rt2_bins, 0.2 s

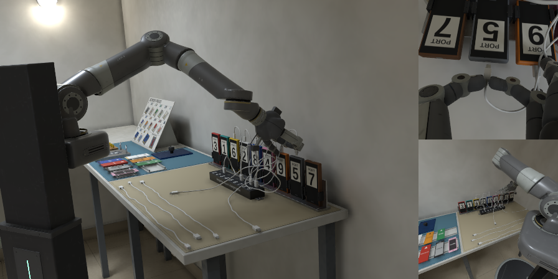R 477 -616 189, 60 -45 -66, 58 81 -3, 4, tips 0 -17 160, 30 94 177, 0 11 161, -30 94 177. Base. Camera -991 -1081 537, 86 47 -19, 46 -88 -7

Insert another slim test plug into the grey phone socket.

0 129 129 125 127 128 128 255 128 128 128 128 128 128 128 128 128 128 128 128 128 128 128
